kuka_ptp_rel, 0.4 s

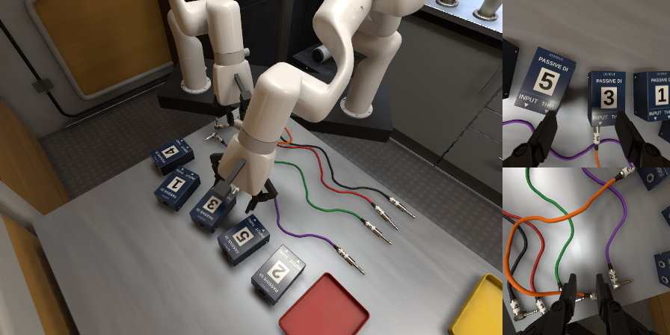R joints 46 -14 -8 144 -8 33 9, 408 -60 82, 27 15 -95, 59 -81 4, 28. L joints 29 30 -2 88 9 41 3, 671 1 90, 29 -25 -93, -34 -93 15, 79. Camera 991 103 632, -59 -12 -80, -21 98 1

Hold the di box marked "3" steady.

R: PTP_REL {A1 9.36, A2 -7.68, A3 -2.00, A4 8.04, A5 4.91, A6 -1.91, A7 -12.72}
L: PTP_REL {A1 5.68, A2 6.73, A3 -3.02, A4 -11.57, A5 -6.53, A6 7.49, A7 6.94}
